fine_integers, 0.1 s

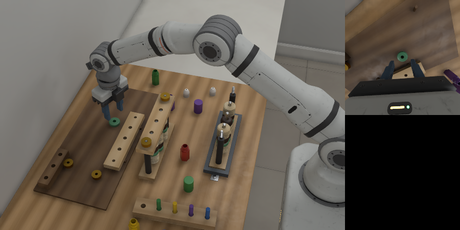R 734 -117 67, 0 0 -100, -42 -91 0, 45. Base. Camera 274 777 1082, 19 -66 -72, -96 -27 -1
73392,-11731,6653,-30657,6745,37,4530,0,0,0

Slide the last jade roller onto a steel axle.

73413,-11730,6121,-30657,6743,35,4530,-3,-1,0
